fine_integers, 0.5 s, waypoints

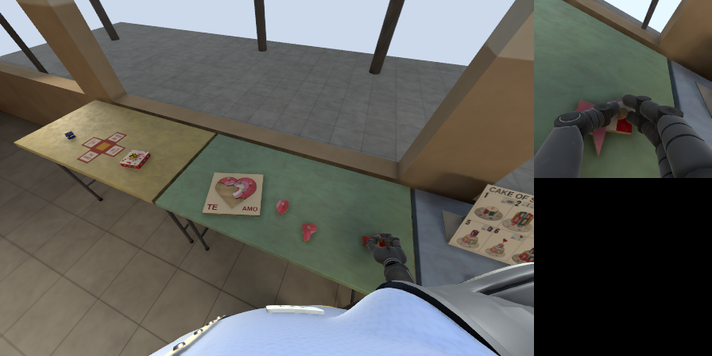R 389 -577 39, 69 -44 -58, -31 -90 31, 6, tips 0 -17 176, 15 8 178, -15 15 178. Base. Head -10 50. Camera 128 -23 881, 63 -10 -77, -17 -99 -1
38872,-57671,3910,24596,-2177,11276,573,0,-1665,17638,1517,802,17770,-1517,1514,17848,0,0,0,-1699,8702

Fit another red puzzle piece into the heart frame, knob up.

38825,-57695,5981,24597,-2176,11275,0,0,-710,17289,1517,502,17509,-1517,520,17561,0,0,-2,-1692,8699
